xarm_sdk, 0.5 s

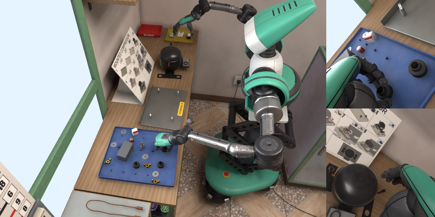R 523 -296 1042, -1 0 -100, 100 0 -1, 96, tips 15 -12 123, 21 106 124, 4 106 125, -13 107 122, -28 104 102. L 462 407 824, 1 0 -100, -97 25 -1, 24, tips 15 -25 124, 23 -64 126, 6 -64 126, -10 -40 62, -21 -39 56. Base. Camera 288 1082 1848, 18 -66 -73, -97 -26 0
right.set_servo_cartesian([522.8, -296.1, 1041.7, -179.7, -0.1, 90.0])
right.set_gripper_position(850)
right.move_thumb(15.0, -12.1, 123.0)
right.move_index(21.1, 105.7, 124.2)
right.move_middle(4.0, 106.4, 125.3)
right.move_ring(-12.5, 106.8, 121.6)
right.move_little(-28.2, 104.4, 102.2)
left.set_servo_cartesian([462.4, 406.9, 824.5, -179.5, 0.3, -104.6])
left.set_gripper_position(215)
left.move_thumb(15.2, -24.6, 124.5)
left.move_index(23.4, -64.1, 125.7)
left.move_middle(6.5, -63.6, 125.6)
left.move_ring(-9.7, -40.2, 62.1)
left.move_little(-21.3, -38.9, 56.3)
base.move(0.0, 0.0, 0.0)

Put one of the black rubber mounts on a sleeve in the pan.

right.set_servo_cartesian([522.8, -296.3, 1041.7, -179.7, -0.1, 90.0])
right.move_thumb(14.9, -12.0, 123.1)
right.move_index(21.1, 105.6, 124.2)
right.move_middle(3.9, 106.3, 125.3)
right.move_ring(-12.6, 106.7, 121.6)
right.move_little(-28.2, 104.3, 102.2)
left.set_servo_cartesian([499.3, 311.6, 859.9, -179.5, 0.3, -105.2])
left.set_gripper_position(84)
left.move_thumb(15.5, -30.3, 123.4)
left.move_index(23.3, -61.9, 125.0)
left.move_middle(6.4, -61.0, 124.5)
left.move_ring(-9.7, -40.8, 60.9)
left.move_little(-21.1, -39.1, 55.9)
